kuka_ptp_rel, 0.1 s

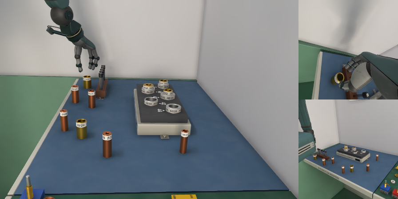R joints -27 60 101 -18 0, 569 272 87, 0 0 -100, 89 45 0, 42, tips 15 18 124, 24 76 125, 7 75 125. Torso joints 797. Camera 284 -807 356, 45 83 -34, 89 -46 5

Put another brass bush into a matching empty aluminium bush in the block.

PTP_REL {A1 -0.06, A2 0.85, A3 -0.74, A4 -0.12, A5 0.05}
GRIP(42.2)
